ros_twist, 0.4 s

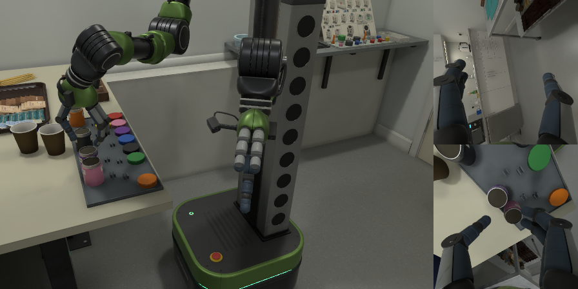R 538 176 871, -1 -1 -100, -83 56 0, 50, tips 0 -34 145, 12 33 146, -12 33 146. L 323 600 952, 48 75 -46, -25 -38 -89, 126, tips 0 75 145, 12 -74 147, -12 -74 147. Base. Camera 573 1020 1306, -36 -79 -50, -91 41 3

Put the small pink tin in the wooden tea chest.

right_twist: {linear: {x: 0.002, y: 0.040, z: -0.043}, angular: {x: 0.00, y: 0.00, z: 0.00}}
right_gripper: {position: 0.051}
right_thumb: {thumb_x: 0.000, thumb_y: 0.000, thumb_z: 0.000}
right_index: {index_x: 0.000, index_y: 0.000, index_z: 0.000}
right_middle: {middle_x: 0.000, middle_y: 0.000, middle_z: 0.000}
left_twist: {linear: {x: 0.000, y: 0.000, z: 0.000}, angular: {x: 0.00, y: 0.00, z: 0.00}}
left_gripper: {position: 0.126}
left_thumb: {thumb_x: 0.000, thumb_y: 0.000, thumb_z: 0.000}
left_index: {index_x: 0.000, index_y: 0.000, index_z: 0.000}
left_middle: {middle_x: 0.000, middle_y: 0.000, middle_z: 0.000}
cmd_vel: {linear: {x: 0.000, y: 0.000}, angular: {z: 0.000}}
